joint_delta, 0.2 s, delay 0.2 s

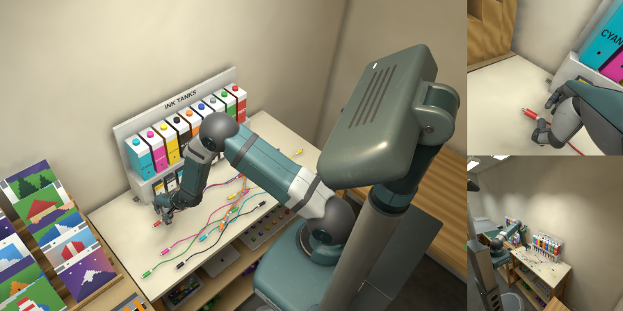R joints -12 60 107 -27 24, 601 143 22, 3 26 -97, 99 -12 0, 13, tips 17 27 107, 17 67 108, 6 43 74. Torso joints 788. Base. Camera -111 531 1197, 46 -50 -74, -73 -68 1

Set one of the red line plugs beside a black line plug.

R484542465494501501t500500500i500501500m500500500 B500500500
